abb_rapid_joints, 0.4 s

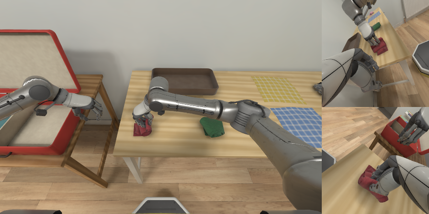R joints 55 23 -65 106 65 -72 -10, 511 78 876, 1 -19 -98, -9 98 -19, 9, tips 16 34 135, 26 58 135, 7 59 136, -11 54 131. L joints 21 74 -28 120 95 -61 -37, 507 331 934, 0 1 -100, -27 96 1, 36, tips 14 -24 135, 25 -77 136, 6 -77 135, -12 -77 131. Torso joints 773. Base. Head 0 50. Camera 132 2 1467, 64 0 -77, 0 -100 0
T_ROB_R: MoveAbsJ [54.9,23.4,-65.5,105.7,64.8,-72.2,-10.5], vmax, fine, tool0;
T_ROB_R: g_MoveTo 8.6;
T_ROB_R: Set_thumb [15.7,33.9,135.2];
T_ROB_R: Set_index [25.6,58.4,135.5];
T_ROB_R: Set_middle [6.9,59.0,136.0];
T_ROB_R: Set_ring [-11.4,54.1,131.2];
T_ROB_L: MoveAbsJ [21.4,73.7,-27.8,120.3,95.1,-60.8,-36.6], vmax, fine, tool0;
T_ROB_L: g_MoveTo 36.3;
T_ROB_L: Set_thumb [14.2,-24.3,134.5];
T_ROB_L: Set_index [25.1,-76.8,135.7];
T_ROB_L: Set_middle [6.4,-76.7,135.3];
T_ROB_L: Set_ring [-11.6,-77.5,131.3];
Set_torso [772.8];
Set_base [0.0,0.0,0.0];
Set_head [0.1,50.1];

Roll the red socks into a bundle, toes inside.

T_ROB_R: MoveAbsJ [63.2,15.7,-71.1,98.9,65.9,-83.2,-5.9], vmax, fine, tool0;
T_ROB_R: g_MoveTo 0.0;
T_ROB_R: Set_thumb [17.8,53.2,129.1];
T_ROB_R: Set_index [23.5,50.0,132.4];
T_ROB_R: Set_middle [6.4,52.9,133.5];
T_ROB_R: Set_ring [-11.3,51.8,130.2];
T_ROB_L: g_MoveTo 36.2;
T_ROB_L: Set_thumb [14.0,-23.6,133.8];
T_ROB_L: Set_index [25.1,-76.7,135.7];
T_ROB_L: Set_middle [6.3,-76.7,135.2];
